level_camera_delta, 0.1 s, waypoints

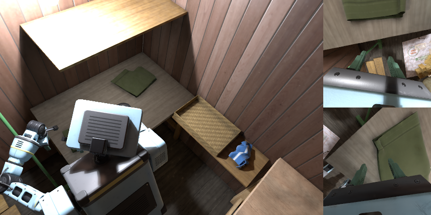R -369 1347 618, -14 98 14, -29 -18 94, 62. L -572 1347 624, 1 100 1, 32 1 -95, 63. Base. Camera 1446, 9 81 58, 99 -11 0

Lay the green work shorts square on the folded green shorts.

R490505504503524505497 L508507518504526497497 B500500500
